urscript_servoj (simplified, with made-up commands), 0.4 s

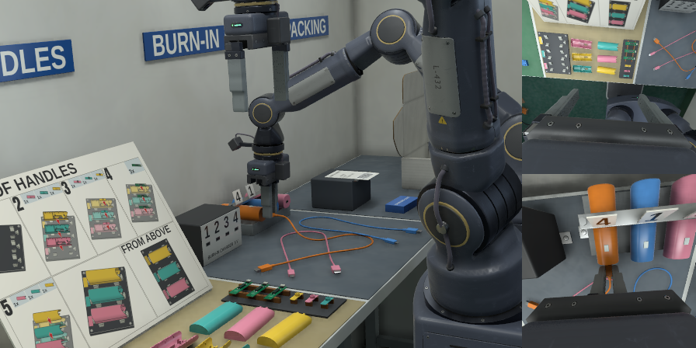R joints -1 52 1 68 -24 61 14, 604 -200 51, 4 0 -100, 1 -100 0, 11. L joints -17 -1 0 87 -19 99 15, 352 240 360, 0 0 -100, 0 -100 0, 110. Torso joints 467. Base. Camera -200 1194 488, 50 -84 -21, -87 -50 -6
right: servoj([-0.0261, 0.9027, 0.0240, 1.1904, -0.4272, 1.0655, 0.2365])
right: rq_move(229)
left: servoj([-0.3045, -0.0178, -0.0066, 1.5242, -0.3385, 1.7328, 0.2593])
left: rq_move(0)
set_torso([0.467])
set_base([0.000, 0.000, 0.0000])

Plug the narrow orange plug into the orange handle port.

right: servoj([-0.0247, 0.9409, 0.0261, 1.1177, -0.4255, 1.0822, 0.2231])
right: rq_move(255)
left: servoj([-0.3035, -0.0130, -0.0076, 1.5201, -0.3382, 1.7328, 0.2578])
set_base([0.000, 0.000, -0.0001])
